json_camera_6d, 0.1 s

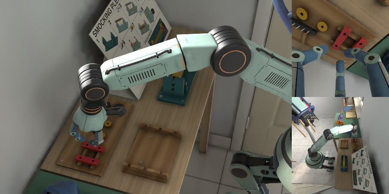R -171 121 1222, -15 62 77, -29 71 -64, 31, tips 0 -36 147, 15 8 147, -15 8 146. Base. Camera 1051, -4 -68 -73
{"arm": {"position": [-0.171, 0.121, 1.222], "rotation": [0.944, 0.322, -0.077, -0.295, 0.711, -0.638], "gripper": 0.031, "thumb": [0.000, -0.036, 0.147], "index": [0.015, 0.008, 0.147], "middle": [-0.015, 0.008, 0.146]}, "base": [0.000, 0.000, 0.000]}

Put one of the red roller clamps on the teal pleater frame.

{"arm": {"position": [-0.171, 0.132, 1.233], "rotation": [0.944, 0.320, -0.076, -0.292, 0.712, -0.639], "gripper": 0.031, "thumb": [0.000, -0.037, 0.147], "index": [0.015, 0.008, 0.147], "middle": [-0.015, 0.008, 0.147]}, "base": [0.000, 0.000, 0.000]}
